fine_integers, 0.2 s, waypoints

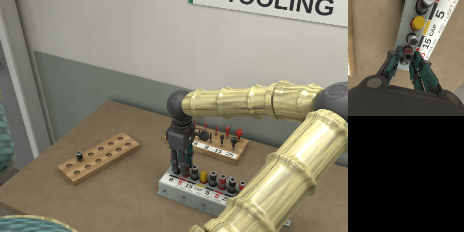R 690 -305 98, -1 0 -100, -86 52 0, 29. Base. Camera -268 -241 942, 83 -4 -56, -5 -100 -2
69013,-30502,9847,15432,-27275,-1,2889,0,0,0

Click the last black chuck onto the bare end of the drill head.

69171,-30076,10302,15405,-27291,-1,3407,0,0,-2
